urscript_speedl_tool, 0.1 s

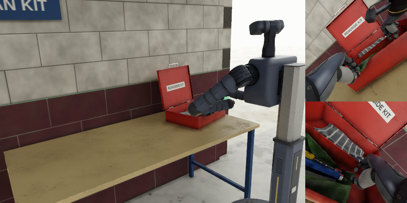R 464 637 2026, -11 99 10, -71 -15 69, 6, tips 15 32 123, 16 63 124, 6 44 73, -10 40 65, -21 39 59. L 395 591 1786, -31 88 37, 57 48 -67, 0, tips 16 -45 122, 20 -58 125, 4 -56 124, -13 -53 122, -28 -54 109. Base. Camera 697, -1 25 97, 100 4 0

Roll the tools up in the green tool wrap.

speedl(in_tool([0.005, -0.003, 0.024, 0.00, 0.00, 0.00]), a=5) # right
rq_move(223) # right
set_thumb([-0.001, -0.014, 0.002]) # right
set_index([-0.009, 0.007, 0.003]) # right
set_middle([0.000, 0.000, 0.000]) # right
set_ring([0.000, 0.000, 0.000]) # right
set_little([0.000, 0.000, 0.000]) # right
speedl(in_tool([0.000, 0.000, 0.000, 0.00, 0.00, 0.00]), a=5) # left
rq_move(255) # left
set_thumb([0.000, 0.000, 0.000]) # left
set_index([0.000, 0.000, 0.000]) # left
set_middle([0.000, 0.000, 0.000]) # left
set_ring([0.000, 0.000, 0.000]) # left
set_little([0.000, 0.000, 0.000]) # left
set_base([0.000, 0.000, 0.00])
